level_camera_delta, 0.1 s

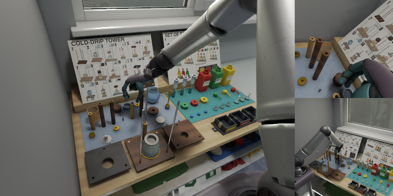R -42 449 554, -10 98 -15, -91 -2 41, 36, tips 15 22 124, 24 72 125, 7 73 125, -10 40 66, -22 39 59. Base. Camera 1383, 4 63 78, 100 -6 0

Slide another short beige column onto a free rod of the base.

R500500500501500500499t500500500i500500500m500500500l500500499 B500500500
